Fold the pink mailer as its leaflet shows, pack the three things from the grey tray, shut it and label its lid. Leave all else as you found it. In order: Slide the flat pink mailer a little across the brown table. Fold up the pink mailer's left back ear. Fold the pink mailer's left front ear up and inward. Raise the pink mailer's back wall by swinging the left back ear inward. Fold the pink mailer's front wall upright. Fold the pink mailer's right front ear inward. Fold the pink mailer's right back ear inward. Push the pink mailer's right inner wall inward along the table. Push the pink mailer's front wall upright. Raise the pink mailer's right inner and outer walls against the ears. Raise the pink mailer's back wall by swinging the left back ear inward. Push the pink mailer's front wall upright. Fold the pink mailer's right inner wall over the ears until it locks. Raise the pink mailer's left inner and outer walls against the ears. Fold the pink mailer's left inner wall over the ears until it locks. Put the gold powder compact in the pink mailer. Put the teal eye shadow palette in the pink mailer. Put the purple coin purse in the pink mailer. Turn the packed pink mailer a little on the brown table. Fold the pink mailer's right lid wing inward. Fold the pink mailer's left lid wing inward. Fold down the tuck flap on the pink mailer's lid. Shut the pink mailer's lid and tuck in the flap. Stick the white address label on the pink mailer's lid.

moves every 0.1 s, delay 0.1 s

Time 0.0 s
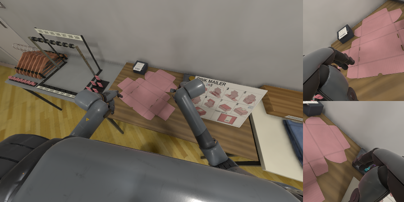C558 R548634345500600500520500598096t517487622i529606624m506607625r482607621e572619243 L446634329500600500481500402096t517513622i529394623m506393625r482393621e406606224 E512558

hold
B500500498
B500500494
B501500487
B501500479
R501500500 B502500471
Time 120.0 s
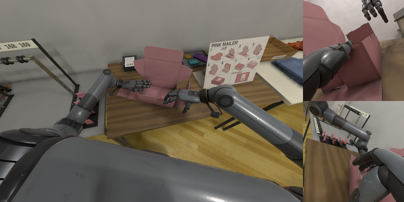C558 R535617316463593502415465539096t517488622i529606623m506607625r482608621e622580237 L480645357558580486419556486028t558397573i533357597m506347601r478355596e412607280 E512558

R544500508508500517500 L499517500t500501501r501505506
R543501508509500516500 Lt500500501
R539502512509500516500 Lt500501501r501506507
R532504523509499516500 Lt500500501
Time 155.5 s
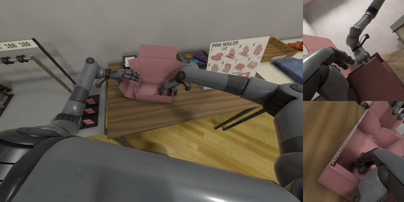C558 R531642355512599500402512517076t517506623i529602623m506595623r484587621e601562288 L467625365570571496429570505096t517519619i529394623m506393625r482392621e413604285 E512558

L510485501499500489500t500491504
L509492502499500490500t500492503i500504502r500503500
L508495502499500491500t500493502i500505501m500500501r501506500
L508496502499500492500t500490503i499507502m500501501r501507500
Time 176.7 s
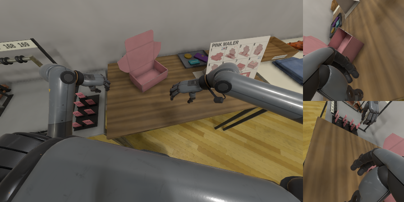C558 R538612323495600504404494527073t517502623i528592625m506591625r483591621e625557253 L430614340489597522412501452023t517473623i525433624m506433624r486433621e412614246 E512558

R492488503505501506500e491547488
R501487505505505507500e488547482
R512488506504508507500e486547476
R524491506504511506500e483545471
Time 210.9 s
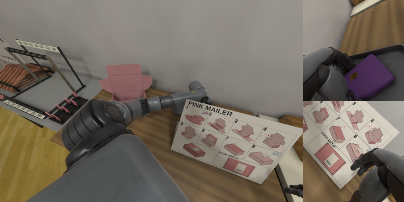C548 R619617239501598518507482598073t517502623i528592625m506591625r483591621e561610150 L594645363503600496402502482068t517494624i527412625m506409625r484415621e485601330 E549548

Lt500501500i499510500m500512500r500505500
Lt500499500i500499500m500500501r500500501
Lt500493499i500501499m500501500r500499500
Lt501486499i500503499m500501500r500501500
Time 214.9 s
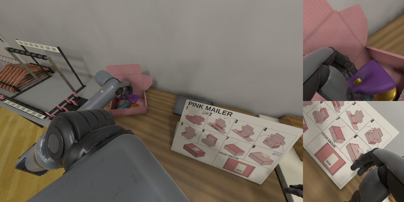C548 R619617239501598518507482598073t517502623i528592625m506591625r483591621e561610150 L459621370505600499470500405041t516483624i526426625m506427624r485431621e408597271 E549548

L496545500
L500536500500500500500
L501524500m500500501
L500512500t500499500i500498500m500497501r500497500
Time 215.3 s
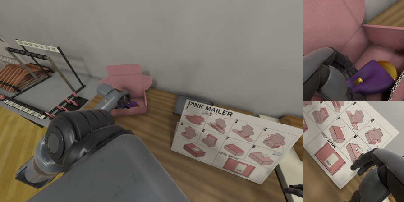C548 R619617239501598517507483598073t517502623i528592625m506591625r483591621e561610150 L455638369505600498474500404041t516483624i526426625m506427624r485431621e412600265 E549548

Lt500505500i501492500m500491500r499489500
Lt500509500i501489500m500488500r499487500
Lt500508500i501490500m500490500r499486500
Lt501506500m500494500r499490500
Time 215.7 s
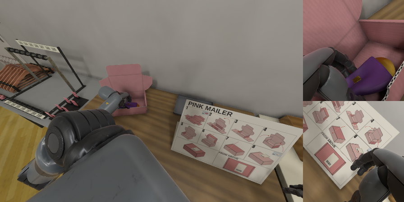C548 R619617239501598518507482598073t517502623i528592625m506591625r483591621e561610150 L455641370505600499474500404053t516488624i527419625m506419625r485422621e412601264 E549548

Lt501503500i500498500r500495500
Lt500501500
hold
hold
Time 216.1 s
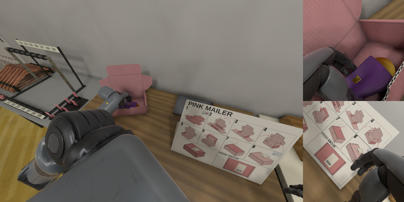C548 R619617239501598517507482598073t517502623i528592625m506591625r483591621e561610150 L455641370505600499474500404064t517494624i527413625m506413625r484413621e412601264 E549548

Lt500499500
Le514514497
L500499500e529527495
L501499500e537531495
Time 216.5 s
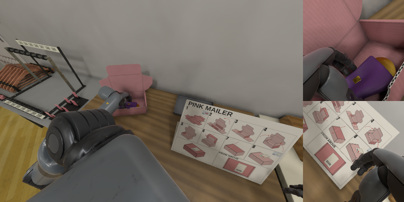C548 R619617239501598517507482598073t517502623i528592625m506591625r483591621e562610150 L455641370505600499474500404064t517494624i527413625m506413625r484413621e415603264 E549548

Le539529497
L501500501e541526499
Le540522501
hold
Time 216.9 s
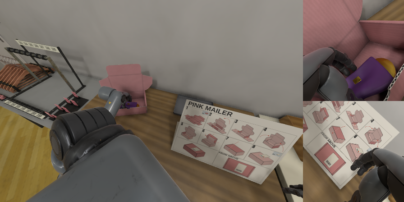C548 R619617239501598517507482598073t517502623i528592625m506591625r483591621e561610150 L456641370505600499474500404064t517493624i527413625m506413625r484413621e431616262 E549548

Le509505501
hold
hold
hold
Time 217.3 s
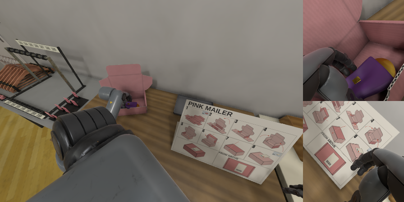C548 R619617239501598518507482598073t517502623i528592625m506591625r483591621e561610150 L456641370505600498474500404064t517493624i527413625m506413625r484413621e438619263 E549548

L500487500e484493502
L500473500e470486506
L500460500e472487513
L502454499500501500500
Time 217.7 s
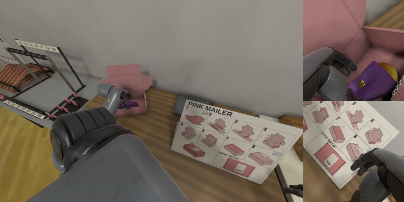C548 R619618239501598518507482598073t517502623i528592625m506591625r483591621e561610150 L456634370505600498474500404064t517493624i527413625m506413625r484413621e431616264 E549548

L511459498501507501500
L519472497502514501500
L523485496503517502500
L524493496504517502500
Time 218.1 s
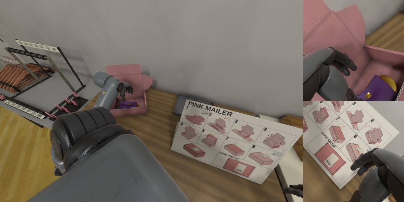C548 R619617239501598517507482598073t517502623i528592625m506591625r483591621e561610150 L461619369503600500461501408063t517493624i527413625m506413625r484413621e425613271 E549548

L524497495504517502500
L525499495503518502500
L525499496503518502500
L525498496503518501500
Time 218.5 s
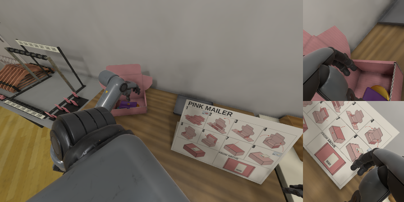C548 R619617239501598518507482598073t517502623i528592625m506591625r483591621e561610150 L472617367500600505438504422063t517493624i527413625m506413625r484413621e423612274 E549548

L524498495503517501500
L524498495503518502500
L524498495503518502500
L524498496503517502500
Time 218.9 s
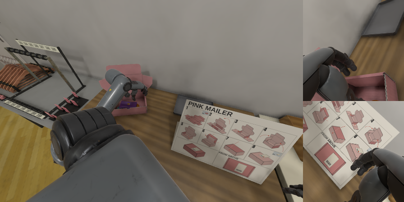C548 R619617239501598518507482598073t517502623i528592625m506591625r483591621e561610150 L482616365499599510420505441063t517493624i527413625m506413625r484413621e422610279 E549548

L524498496503517502500
L524498495503518502500
L524498495503518502500
L524498496503517501500
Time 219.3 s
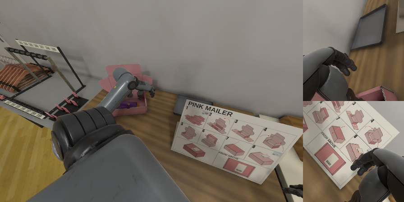C548 R619617239501598517507482598073t517502623i528592625m506591625r483591621e561610150 L493616363499599515407504464063t517493624i527413625m506413625r484413621e421609286 E549548

L523498496503517501500
L524498495503518502500
L524498495503518502500
L524498496503517502500
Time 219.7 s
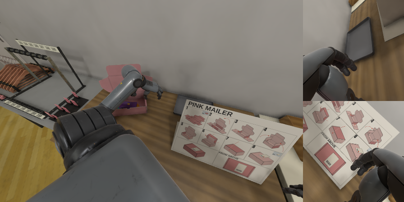C548 R619617239501598517507482598073t517502623i528592625m506591625r483591621e561610150 L503615362501598520401503490063t517493624i527413625m506413625r484413621e422607295 E549548

L524498496503517502500
L522498496503516501500
L514498498502510501500
L505499499501504500500
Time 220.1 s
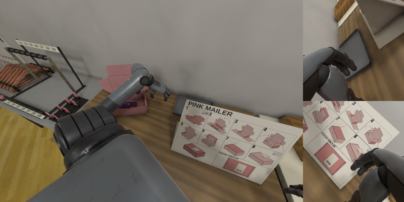C548 R619617239501598517507482598073t517502623i528592625m506591625r483591621e561610150 L513614360503597524401500514063t517493624i527413625m506413625r484413621e425605304 E549548

hold
hold
hold
B496500497
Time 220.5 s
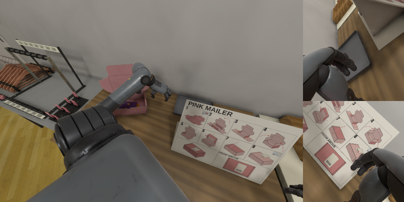C548 R619617239501598518507482598073t517502623i528592625m506591625r483591621e561610150 L513614360504597524401500516063t517493624i527413625m506413625r484413621e426605306 E549548

B488500491
B479500483
B471501475
B463501469
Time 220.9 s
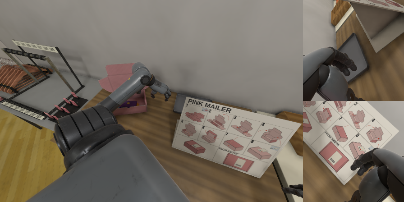C548 R619618239501599517507483598073t517502623i528592625m506591625r483591621e563610151 L513614360504597524401500516063t517493624i527413625m506413625r484413621e426604305 E549548

R499499498 L500499499 B455502464
B449502461
B443502456
B438503454
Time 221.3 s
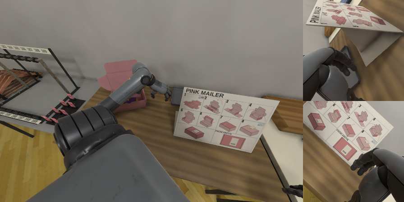C548 R619617239501598517507483598073t517502623i528592625m506591625r483591621e564610153 L513614360504597524401500516063t517493624i527413625m506413625r484413621e426605306 E549548

B434503449
R499500499 B432503446
R500500500 L500500500 B430504446
B429504444
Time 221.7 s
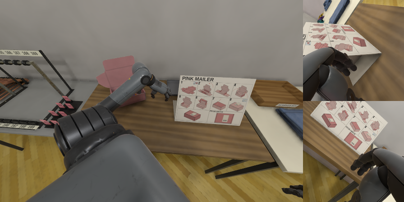C548 R619618239501598518507482598073t517502623i528592625m506591625r483591621e565610154 L513614360504597524401500516063t517493624i527413625m506413625r484413621e427605307 E549548

B429504445
B431503448
B433503449
B436503451
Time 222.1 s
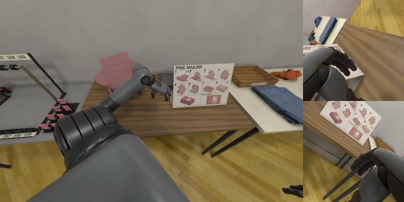C548 R619617239501598518507482598073t517502623i528592625m506591625r483591621e565610154 L514614360504597524401500516063t517493624i527413625m506413625r484413621e427605307 E549548

B442503454
B447503459
B453502465
L500501501 B460502471
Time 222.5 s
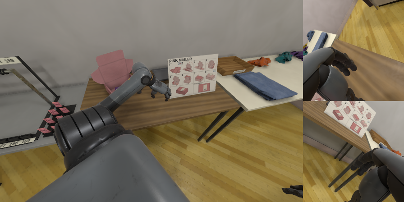C548 R619617239501598518507482598073t517502623i528592625m506591625r483591621e564610153 L514614360504597524401500516063t517493624i527413625m506413625r484413621e427605307 E549548

B467501477
B476501482
R501501502 L500501502 B484501489
hold
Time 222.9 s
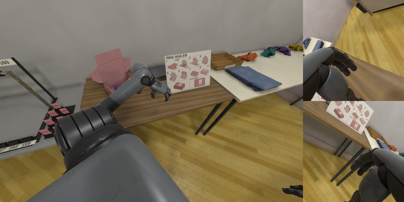C548 R619617239501598518507482598073t517502623i528592625m506591625r483591621e563610152 L514614360504597524401500516063t517493624i527413625m506413625r484413621e427605307 E549548

B497501502
B496501513
B492501525
R498499500 B488500540
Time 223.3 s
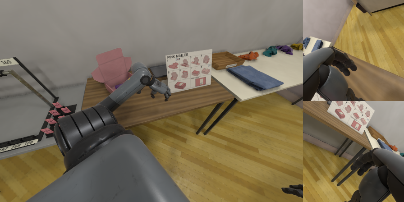C548 R618618239501598517507483598073t517502623i528592625m506591625r483591621e560610149 L513614360504597524401500516063t517493624i527413625m506413625r484413621e426604306 E549548

L497499499 B484500552
R499499501 B481500563
B479499572
L499499499500499500500 B477499579
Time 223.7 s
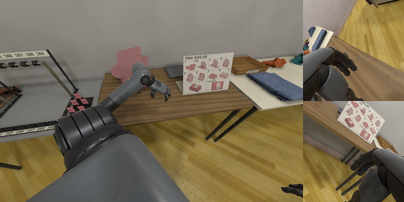C548 R619617240501598518507482598073t517502623i528592625m506591625r483591621e561610149 L513614360504597524401500516063t517493624i527413625m506413625r484413621e428604307 E549548

B476498584
B475498585
L499500500 B475498585
R500500500 B476498582
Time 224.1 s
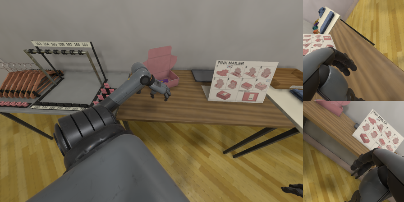C548 R619617240501598517507483598073t517502623i528592625m506591625r483591621e561610149 L513614360503597524401500515063t517493624i527413625m506413625r484413621e429604308 E549548

B477498579
B479498571
L501500500 B481498562
B484499552
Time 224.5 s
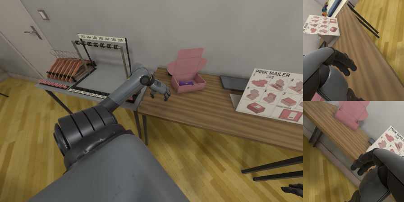C548 R619617240501598517507483598073t517502623i528592625m506591625r483591621e561610149 L513614360504597524401500515063t517493624i527413625m506413625r484413621e428605307 E549548

L502500500 B488499540
R501501499 B492499527
R502501499 L502500500 B495499514
L502500500500501500500 B501499505
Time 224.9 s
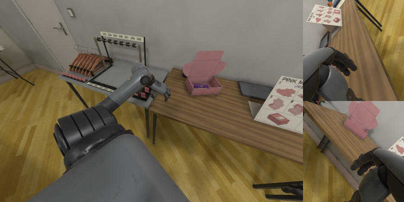C548 R619617240501598517507483598073t517502623i528592625m506591625r483591621e562610150 L513614360504597524401500515063t517493624i527413625m506413625r484413621e426605306 E549548

R501500499 B511499505
B524500512
B536500522
R502502504 B547501529
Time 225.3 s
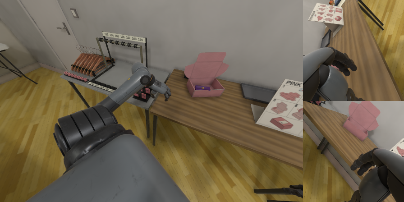C548 R619617240501598518507482598073t517502623i528592625m506591625r483591621e560610149 L513613360504597525401500516063t517493624i527413625m506413625r484413621e426605306 E549548

B555501533
B562501537
B564502538
B565502540
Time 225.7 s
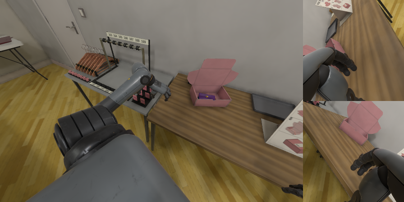C548 R619618240501598518507482598073t517502623i528592625m506591625r483591621e558610147 L513614360504597524401500516063t517493624i527413625m506413625r484413621e424605304 E549548

L499500500 B563502538
B559501534
B551501530
B542501526
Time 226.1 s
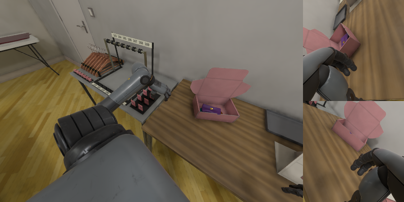C548 R619618239501598517507483598073t517502623i528592625m506591625r483591621e558610147 L513614360504597524401500516063t517493624i527413625m506413625r484413621e424604304 E549548

B530501519
B519500511
R498498497 L499498498
hold
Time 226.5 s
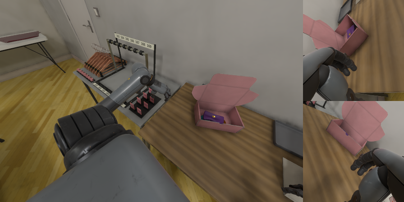C548 R619618239501599517507483598073t517502623i528592625m506591625r483591621e561610149 L513614360504597524401500516063t517493624i527413625m506413625r484413621e425604304 E549548

hold
hold
L500501501
hold
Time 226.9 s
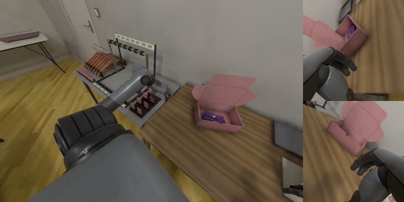C548 R619617239501598518507482598073t517502623i528592625m506591625r483591621e562610150 L513614360504597524401500516063t517493624i527413625m506413625r484413621e426605306 E549548

hold
hold
E496500
E478500
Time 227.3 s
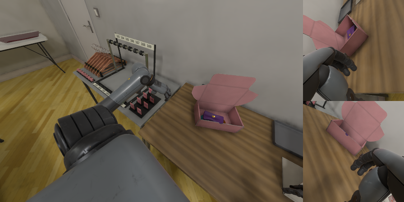C548 R619617239501598518507482598073t517502623i528592625m506591625r483591621e562610150 L513614360504597524401500516063t517493624i527413625m506413625r484413621e426605306 E549548

E447501
E412503
E385504
E372504
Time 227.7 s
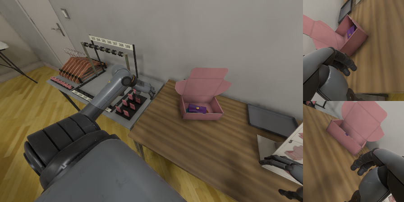C549 R613617267497598517483482597073t517502623i528592625m506591625r483591621e579610167 L482614359498597524400500492063t517493624i527413625m506413625r484413621e410604285 E536548

E376504
E397503
E431502
hold
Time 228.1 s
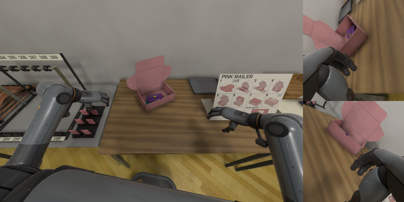C549 R582617317489598514438482577073t517502623i528592625m506591625r483591621e599609212 L422613334487597520417500445063t517493624i527413625m506413625r484413621e394604235 E507549

hold
hold
hold
hold
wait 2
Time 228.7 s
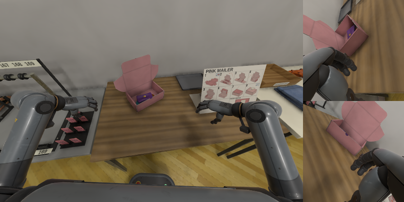C550 R574617324488598513432482571073t517502623i528592625m506591625r483591621e601609221 L413613327485597519422500438063t517493624i527413625m506413625r484413621e394604226 E502549

Le508508504
Le520519510
Le527525515
L500499501e530524517
